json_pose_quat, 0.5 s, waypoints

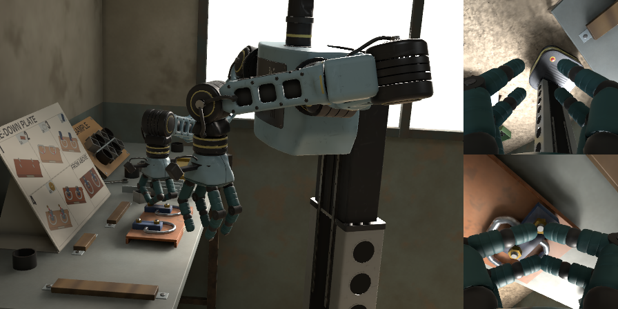R 345 -182 32, 1 0 -100, 32 -95 0, 5, tips 19 -10 109, 19 10 109, -19 6 107, -19 -6 107. L 341 337 170, -1 1 -100, 47 -88 -1, 33, tips 19 25 131, 19 -25 131, -19 -25 131, -19 25 131. Base. Camera 591 1291 546, -28 -93 -24, -96 28 4
{"right": {"position": [0.345, -0.182, 0.032], "rotation": [0.000, 0.987, 0.163, 0.003], "gripper": 0.005, "thumb": [0.019, -0.010, 0.109], "index": [0.019, 0.010, 0.109], "middle": [-0.019, 0.006, 0.107], "ring": [-0.019, -0.006, 0.107]}, "left": {"position": [0.341, 0.337, 0.170], "rotation": [0.005, -0.970, -0.243, 0.001], "gripper": 0.033, "thumb": [0.019, 0.025, 0.131], "index": [0.019, -0.025, 0.131], "middle": [-0.019, -0.025, 0.131], "ring": [-0.019, 0.025, 0.131]}, "base": [0.000, 0.000, 0.000]}

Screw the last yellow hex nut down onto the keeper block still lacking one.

{"right": {"position": [0.357, -0.195, 0.032], "rotation": [0.001, 0.798, 0.603, 0.002], "gripper": 0.014, "thumb": [0.019, -0.015, 0.109], "index": [0.019, 0.015, 0.109], "middle": [-0.019, 0.013, 0.107], "ring": [-0.019, -0.013, 0.108]}, "left": {"position": [0.340, 0.336, 0.171], "thumb": [0.019, 0.024, 0.131], "middle": [-0.019, -0.026, 0.131]}}
